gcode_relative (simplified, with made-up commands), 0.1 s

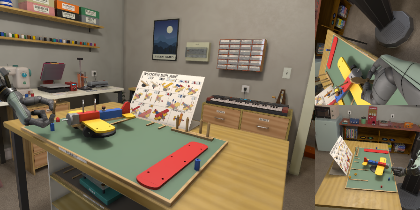R 455 -205 107, 13 -98 -16, -53 7 -84, 3, tips 22 39 128, 24 70 130, 8 53 76, -13 52 67. Base. Camera -401 -254 332, 89 -41 -22, -41 -91 5

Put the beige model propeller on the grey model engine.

G91 G1 X-10.9 Y0.8 Z-1.9 A-2.1 B4.8 C2.8 S0.0
